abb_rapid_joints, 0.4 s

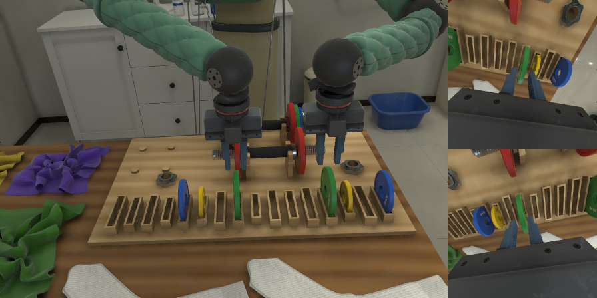R joints 76 -1 -98 61 -99 76 -131, 841 235 145, -1 0 -100, -27 96 0, 22. L joints 35 46 -36 93 55 -97 43, 785 423 147, 0 0 -100, -28 96 0, 24. Torso joints 857. Camera 1484 444 613, -79 -29 -54, -30 95 -7
T_ROB_R: MoveAbsJ [75.6,-1.4,-98.2,61.4,-99.3,76.2,-131.0], vmax, fine, tool0;
T_ROB_R: g_MoveTo 22.4;
T_ROB_L: MoveAbsJ [34.5,46.0,-36.5,93.0,54.9,-97.4,43.1], vmax, fine, tool0;
T_ROB_L: g_MoveTo 24.4;
Set_torso [856.5];

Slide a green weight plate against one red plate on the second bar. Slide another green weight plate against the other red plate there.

T_ROB_R: MoveAbsJ [75.6,-2.2,-98.1,59.3,-99.3,75.9,-132.3], vmax, fine, tool0;
T_ROB_L: MoveAbsJ [35.1,45.7,-36.6,91.4,54.4,-96.8,42.0], vmax, fine, tool0;
